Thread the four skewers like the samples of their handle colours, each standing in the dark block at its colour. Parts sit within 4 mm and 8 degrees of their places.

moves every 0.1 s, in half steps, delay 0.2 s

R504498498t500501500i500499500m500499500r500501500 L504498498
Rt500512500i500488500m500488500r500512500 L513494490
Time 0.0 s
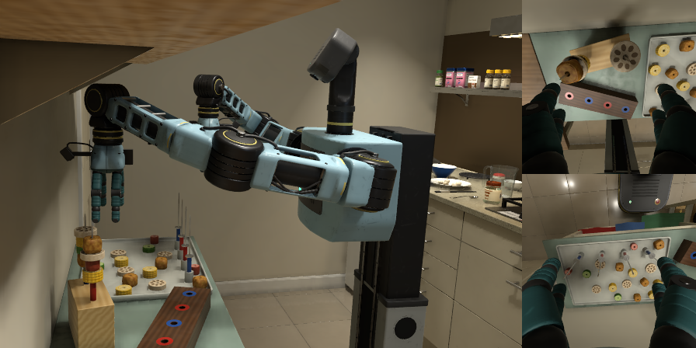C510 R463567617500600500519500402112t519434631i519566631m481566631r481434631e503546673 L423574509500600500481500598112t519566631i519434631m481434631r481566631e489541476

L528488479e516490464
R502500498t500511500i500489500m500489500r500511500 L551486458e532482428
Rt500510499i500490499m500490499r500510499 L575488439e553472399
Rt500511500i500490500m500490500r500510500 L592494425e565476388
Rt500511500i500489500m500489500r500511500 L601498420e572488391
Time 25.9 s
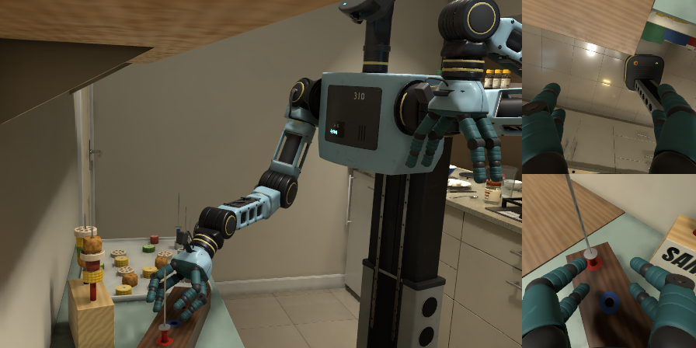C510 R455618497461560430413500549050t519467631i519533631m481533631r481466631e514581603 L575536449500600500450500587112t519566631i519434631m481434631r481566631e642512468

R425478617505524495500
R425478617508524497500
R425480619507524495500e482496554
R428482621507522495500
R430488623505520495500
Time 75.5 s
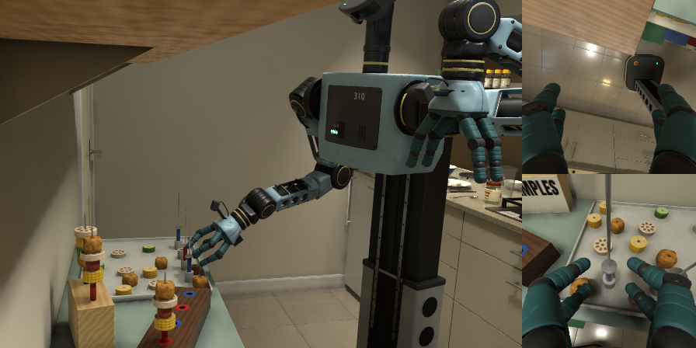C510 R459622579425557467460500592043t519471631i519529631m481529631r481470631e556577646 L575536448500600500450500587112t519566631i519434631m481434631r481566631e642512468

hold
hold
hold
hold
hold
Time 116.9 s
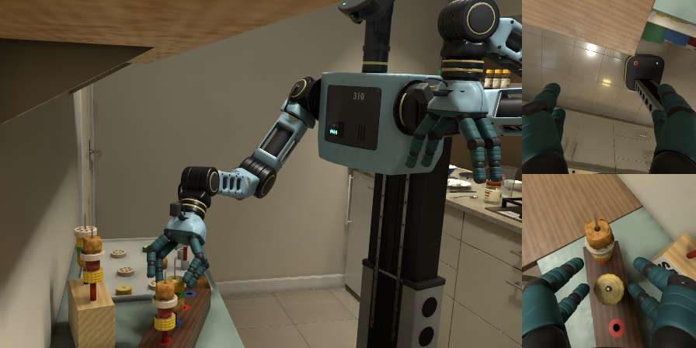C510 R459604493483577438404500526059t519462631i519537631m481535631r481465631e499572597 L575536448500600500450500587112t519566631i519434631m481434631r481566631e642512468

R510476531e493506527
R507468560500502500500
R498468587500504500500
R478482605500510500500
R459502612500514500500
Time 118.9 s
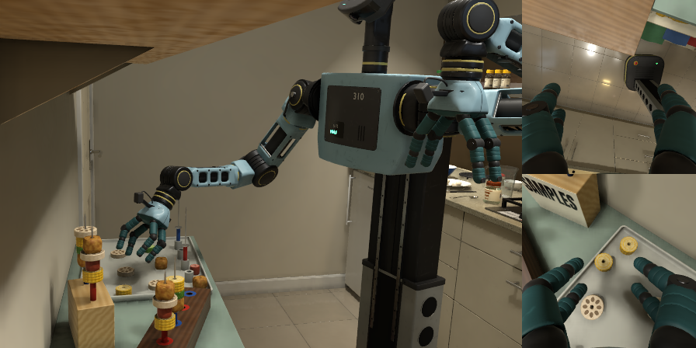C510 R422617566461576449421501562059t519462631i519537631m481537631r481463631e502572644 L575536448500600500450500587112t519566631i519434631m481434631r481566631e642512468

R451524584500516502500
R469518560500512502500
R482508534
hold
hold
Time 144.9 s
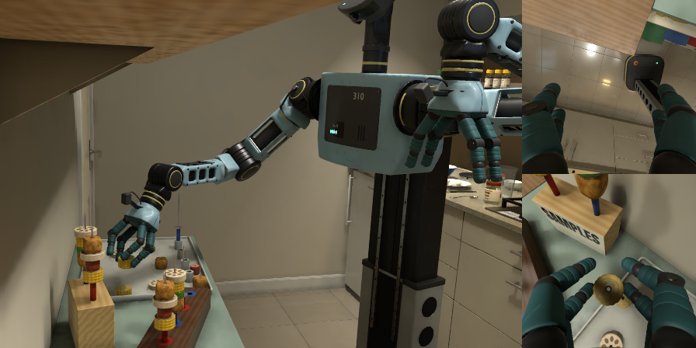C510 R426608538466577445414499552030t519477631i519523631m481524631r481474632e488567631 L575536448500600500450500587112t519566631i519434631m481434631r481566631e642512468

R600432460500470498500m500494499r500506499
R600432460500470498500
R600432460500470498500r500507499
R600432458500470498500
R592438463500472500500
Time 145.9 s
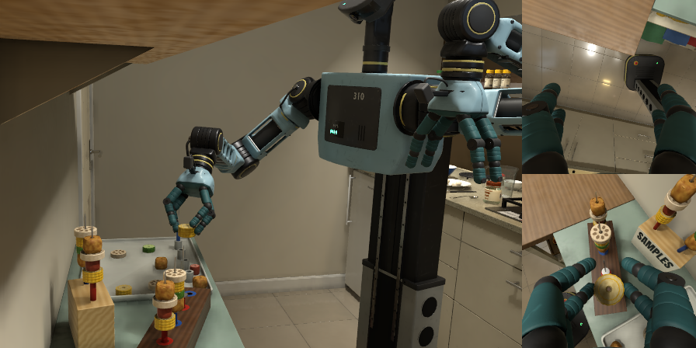C510 R462585523488577437402500519030t519477631i519523631m481525632r481476632e486565629 L575536448500600500450500587112t519566631i519434631m481434631r481566631e642512468

Rr500508498
Rm500491498
hold
R499500494m500491497r500509497
R497500470
R492500449m500490497
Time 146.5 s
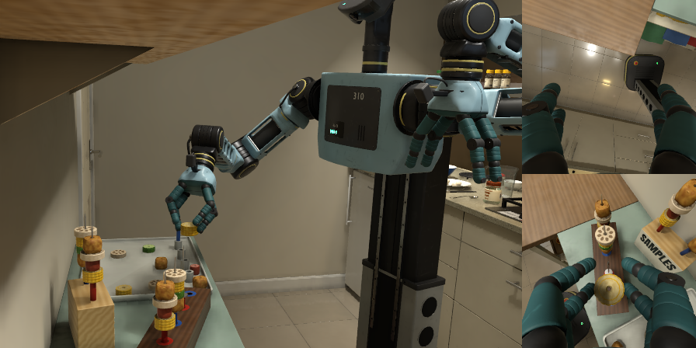C510 R463584523489577437402500518030t519477631i519523631m481525632r481476632e486565629 L575536448500600500450500587112t519566631i519434631m481434631r481566631e642512468

R491502439
R492506447
R496510468
R499514488m500489497r500510498
R500520500
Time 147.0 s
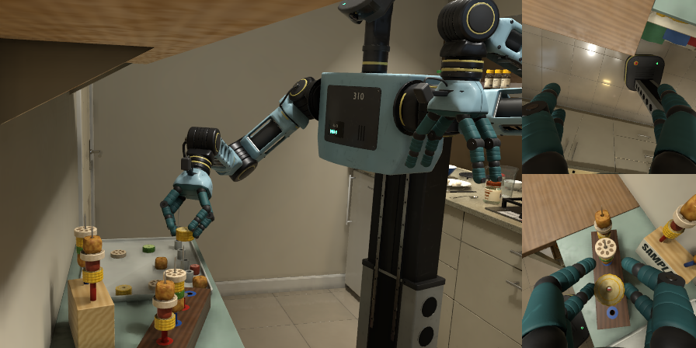C510 R461586512489577437402500518030t519477631i519523631m481524631r481476631e485565618 L575536448500600500450500587112t519566631i519434631m481434631r481566631e642512468

R500530504
R500546504
R500562502m500488497
R500572502r500511497
R500574504e515514506
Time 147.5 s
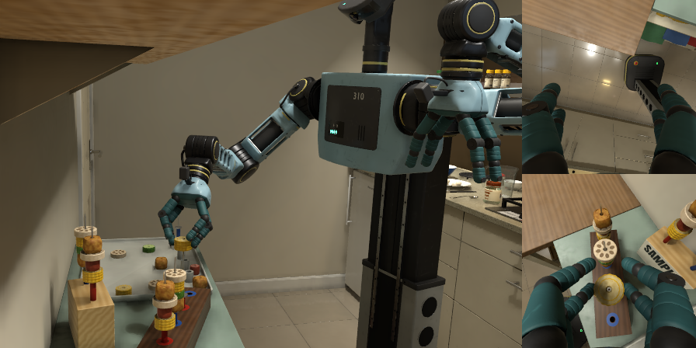C510 R461592512489577437402500518030t519477631i519523631m481524631r481476631e487567619 L575536448500600500450500587112t519566631i519434631m481434631r481566631e642512468

R501576506e515512506
R501576506m500488496
R501576506
R500568504r500512497
R502546504
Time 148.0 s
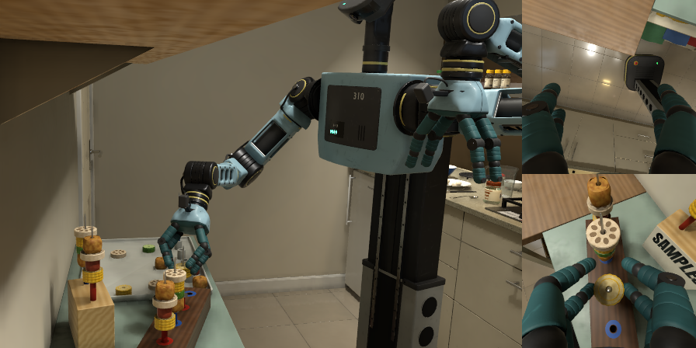C510 R461608512489577437402500518030t519477631i519523631m481524631r481476631e491570620 L575536448500600500450500587112t519566631i519434631m481434631r481566631e642512468

Rm500488496
hold
Rm500487496r500513496
Rm500487497
Rt500497500i500503500m500490497r500510497
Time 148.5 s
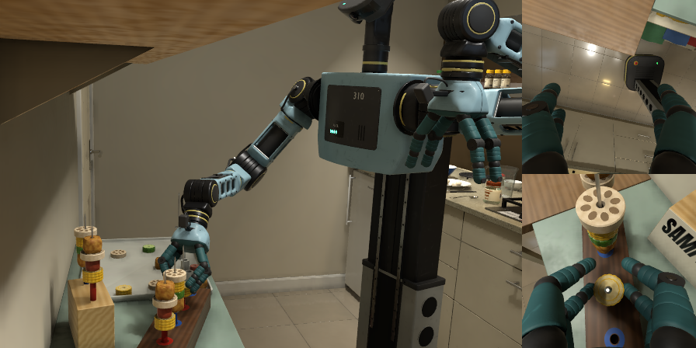C510 R461615512489577437402500518030t519477631i519523631m481524631r481476631e492571619 L575536448500600500450500587112t519566631i519434631m481434631r481566631e642512468

Rt500492500i500508500m500496498r500504497
Ri500508500m500497498r500502498
Rm500498498r500502498
Rm500499499r500501499
Rm500501500r500500499
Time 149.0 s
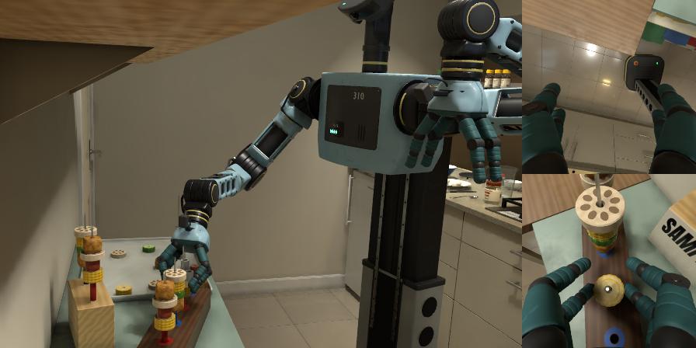C510 R461615512489577437402500518045t519470631i519530631m481525630r481475630e492571619 L575536448500600500450500587112t519566631i519434631m481434631r481566631e642512468

Rm500501500r500499500
R502488516m500502500r500498500
R506474536m500503501r500497501
R510470565500508500500m500504501r500496501
R509478592500518500500m500504501r500496501
R506498602500528500500
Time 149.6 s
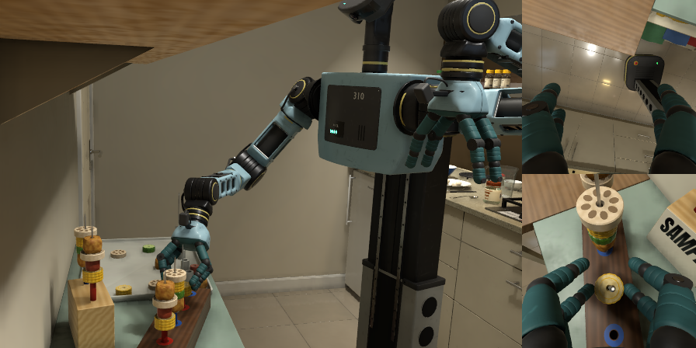C510 R461613515488577437402500518046t519469631i519531631m481527630r481473630e492571624 L575536448500600500450500587112t519566631i519434631m481434631r481566631e642512468

R502522600500536500500
R497536593500542500500
R495538591500546500500e548506563
R494532589500546500500e547504559
R494526589500546500500e549502555
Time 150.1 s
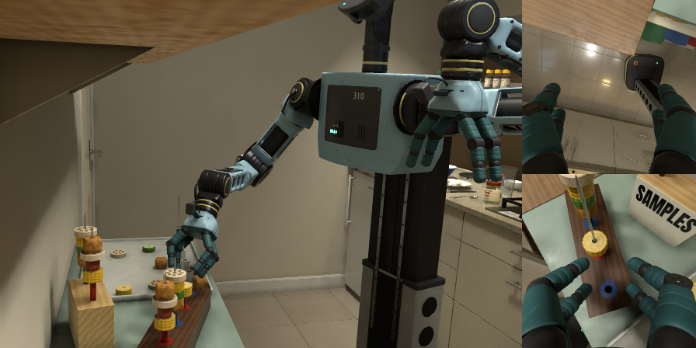C510 R461615534475577441408500540046t519469631i519531631m481530631r481469631e500572641 L575536449500600500450500587112t519566631i519434631m481434631r481566631e642512468

R495520591500546500500e552504550
R495516591500548500500e554502546
R495514591500548502500e553500542
R494510589500548502500
R495510591500546502500
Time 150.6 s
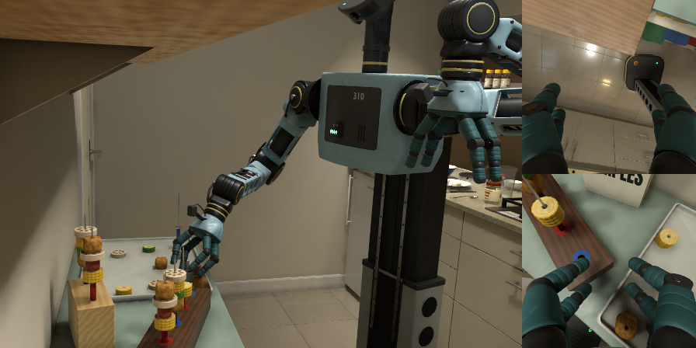C510 R459620553457577452426501567046t519469631i519531631m481531631r481469631e511572652 L575536448500600500450500587112t519566631i519434631m481434631r481566631e642512468

R495508591500546500500
R495506591502546500500
R495506591502548500500e547496525
R497506591502548502500e545494521
R497506591502548502500
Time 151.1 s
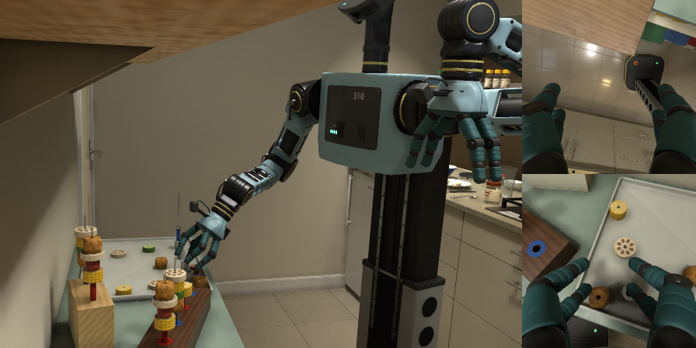C510 R457621572444577468451501587046t519469631i519531631m481531631r481469631e521571659 L575536448500600500450500587112t519566631i519434631m481434631r481566631e642512468

R495504581502542502500
R496504567500536502500
R497502547500524500500e534506498
R499502526500514500500
hold
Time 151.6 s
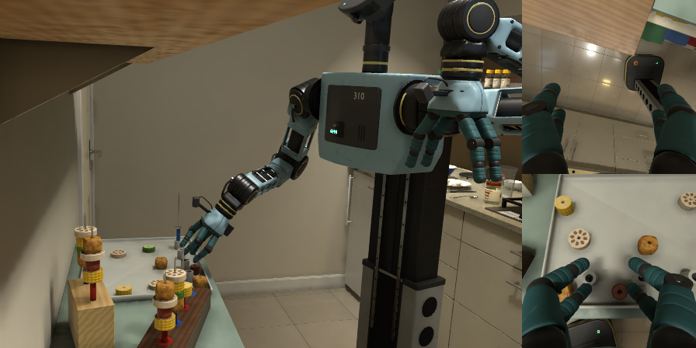C510 R456622588437577486479501598046t519469631i519531631m481531631r481469631e529570662 L575536448500600500450500587112t519566631i519434631m481434631r481566631e642512468

hold
hold
R502522502
R504544504
R502554504
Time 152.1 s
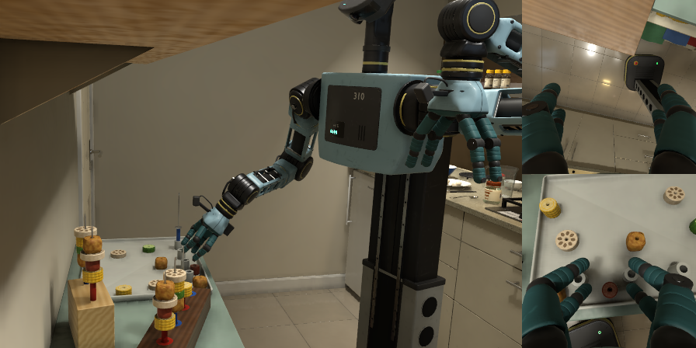C510 R456623591437577489483500599046t519469631i519531631m481531631r481469631e531571661 L575536448500600500450500587112t519566631i519434631m481434631r481566631e642512468

R502550504
R502532502
R502518502
hold
hold
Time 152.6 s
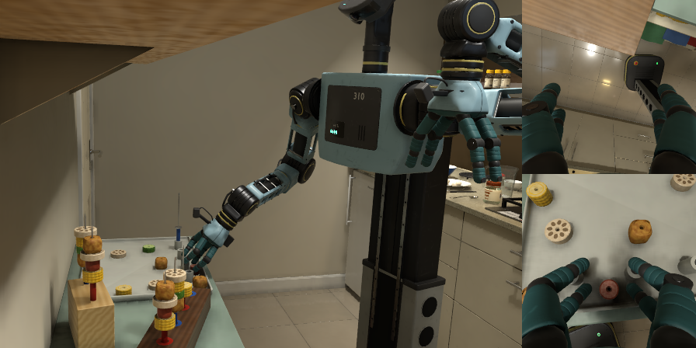C510 R456632591437577489483500599046t519469631i519531631m481531631r481469631e533573659 L575536448500600500450500587112t519566631i519434631m481434631r481566631e642512468

hold
Rt500506500i500494500m500494500r500505500
Rt500512500i500488500m500488500r500512500
Ri500488500m500488500
Rt500502499i500496499m500496499r500504499
Rt500510497i500483495m500483495r500516495
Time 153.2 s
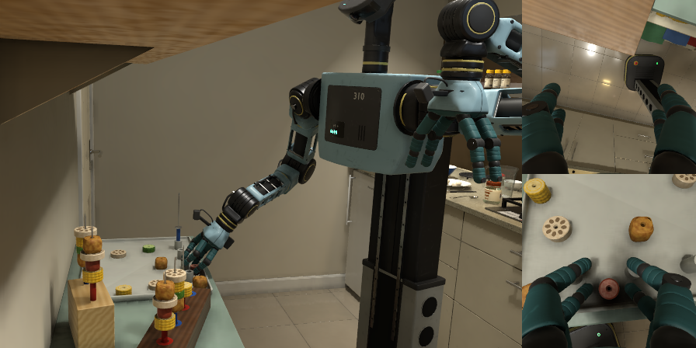C510 R456632591437577489483500599032t519477631i519524631m481524631r481475631e533573659 L575536448500600500450500587112t519566631i519434631m481434631r481566631e642512468

Rt500504499i500494498m500494498r500506498
Rt500514496i500480492m500479492r500520493
Rt500518492i500474485m500467483r500532484
Rt500518491i500473484m500465480r500535481
Rt500491504i500514506m500500501r500501501
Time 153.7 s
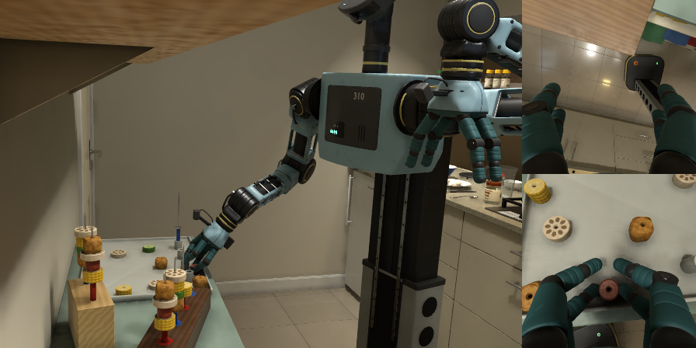C510 R456632591437577489483500599003t519489628i519508627m481518630r481482630e533573659 L575536448500600500450500587112t519566631i519434631m481434631r481566631e642512468

R500494500i500515507r500500502
R500474500
R501450494500496500500r500502501
R503434473500484500500m500497500r500503500
R502428447500470500500
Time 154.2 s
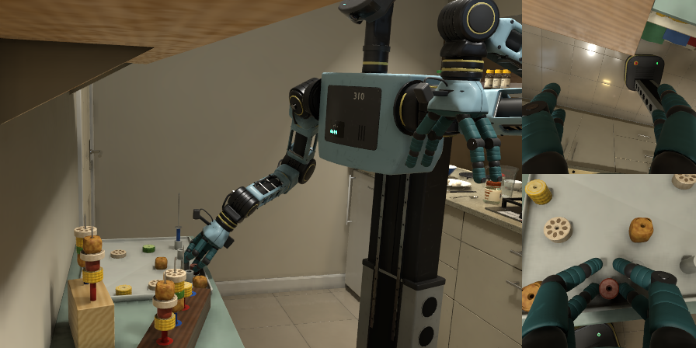C510 R456630591437577489483500599016t519483630i519515630m481520632r481480632e532573660 L575536448500600500450500587112t519566631i519434631m481434631r481566631e642512468

R502432429500460500500m500496499r500504499
R503440419500454500500
R504446417500452500500m500495499
R504448415500452500500r500505498e436494487
R504448417500452500500e434494484
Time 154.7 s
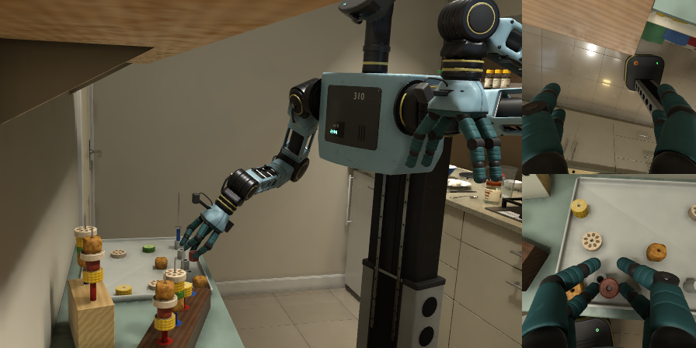C510 R457616578441577475461500592018t519483631i519517631m481519632r481481632e524572659 L575536448500600500450500587112t519566631i519434631m481434631r481566631e642512468

R506446415498452500500m500495498e433494478
R506446415498452500500m500494498r500505498
R504446415498450498500
R504448417498450498500m500494498
R504448417498450498500r500506498
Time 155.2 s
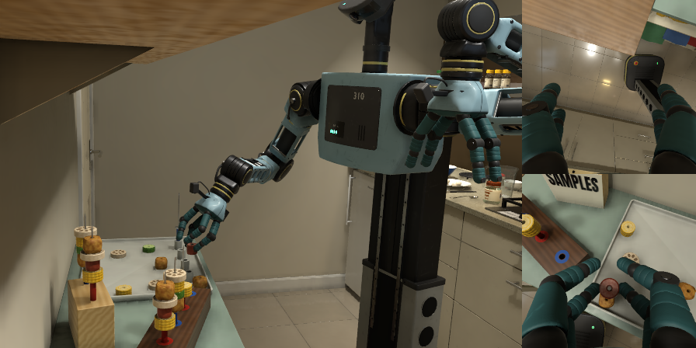C510 R458606560452577457433499574019t519483631i519517631m481519632r481481631e510571654 L575536448500600500450500587112t519566631i519434631m481434631r481566631e642512468

R506448417498452500500m500493497
R506446417498452500500
R506446417498452500500
R506446417500452500500r500507498
R506446415500452498500m500493498
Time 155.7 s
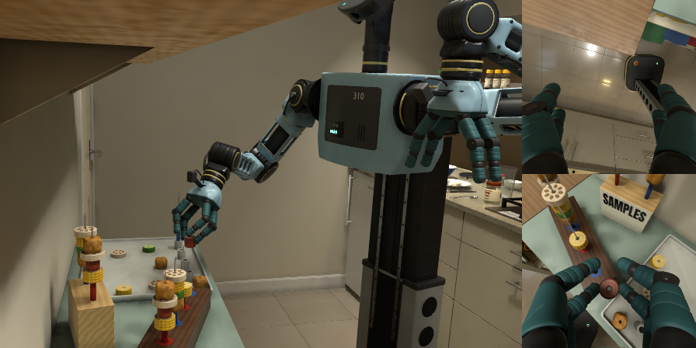C510 R460595542470577443411500546019t519483631i519517631m481519631r481481631e498570643 L575536448500600500450500587112t519566631i519434631m481434631r481566631e642512468

R505446419498452498500
R504454429498458498500m500492498
R504462445498468500500r500508498
R504476467498480500500
hold
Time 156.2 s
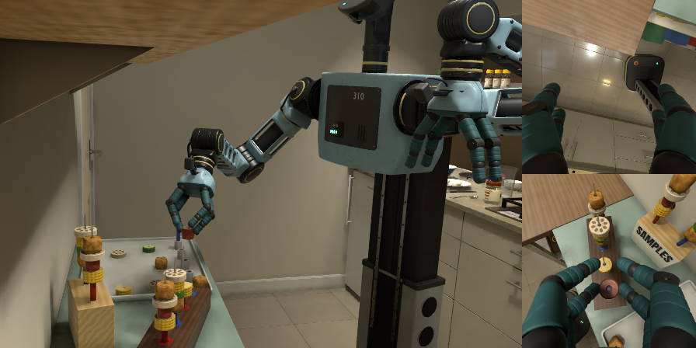C510 R461585525490577437401500516019t519483631i519517631m481519631r481481631e488567628 L575536448500600500450500587112t519566631i519434631m481434631r481566631e642512468

hold
Rm500491497r500509497
hold
R500498502500500500500
hold
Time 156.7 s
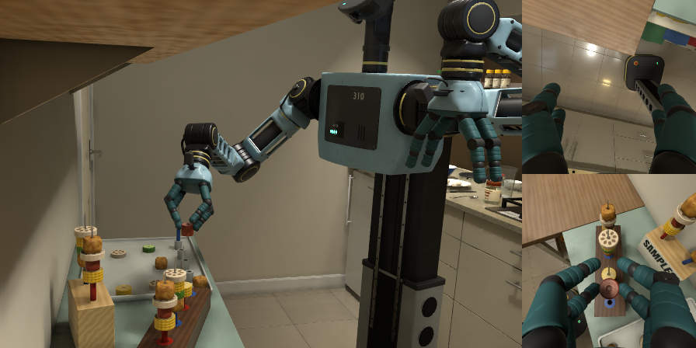C510 R462583522494576436400500509019t519483631i519517631m481519631r481481631e487567626 L575536448500600500450500587112t519566631i519434631m481434631r481566631e642512468

Rm500490497
hold
Rr500509497
R500500486
R498500464m500489497r500510497
R496502450
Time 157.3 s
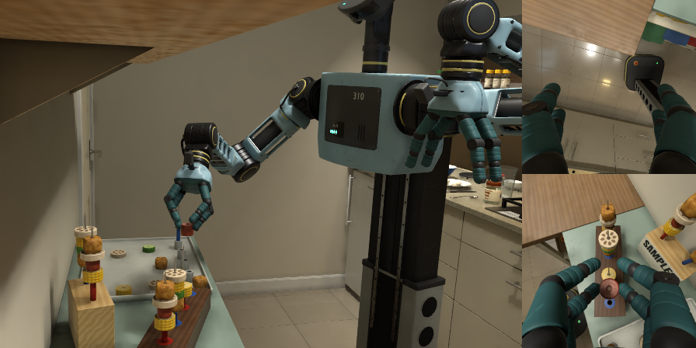C510 R462583521494577436400500509019t519483631i519517631m481519631r481482631e487567625 L575536448500600500450500587112t519566631i519434631m481434631r481566631e642512468

R496506452
R498510468
R500514484
R502518498
R500524504m500488496r500511497
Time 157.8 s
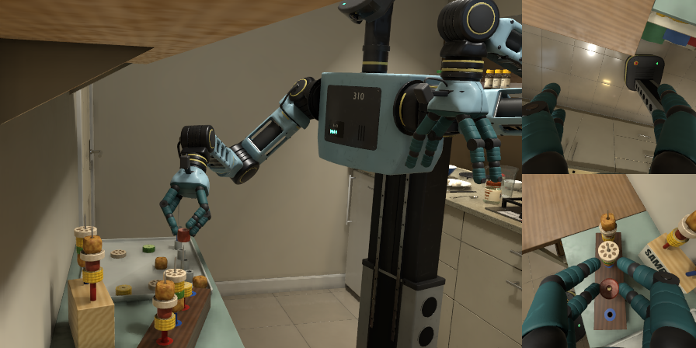C510 R461584512494577436400500509019t519483631i519517631m481519631r481482631e487566617 L575536448500600500450500587112t519566631i519434631m481434631r481566631e642512468

R500540504
R500558504
R500578504
R500590504e517516510
R500588504
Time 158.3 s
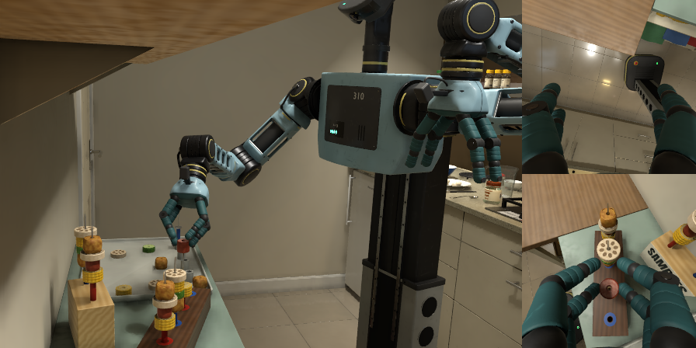C510 R461594512494577436400500509019t519483631i519517631m481518631r481482631e489569618 L575536448500600500450500587112t519566631i519434631m481434631r481566631e642512468

R501574506
R500550504r500512496
Rm500487495
hold
hold
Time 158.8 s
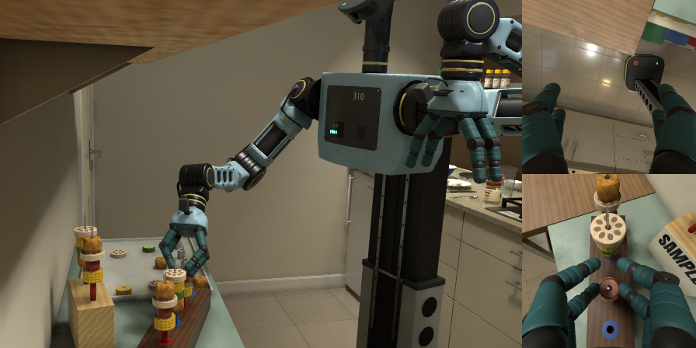C510 R461608512494577436400500509019t519483631i519517631m481518631r481482631e492571619 L575536448500600500450500587112t519566631i519434631m481434631r481566631e642512468

hold
Rt500490500i500510500m500497497r500502497
Rt500480500i500520500m500510498r500489498
Ri500519500m500514498r500486498
Rt500488500m500516499r500484499
Rm500513501r500488501
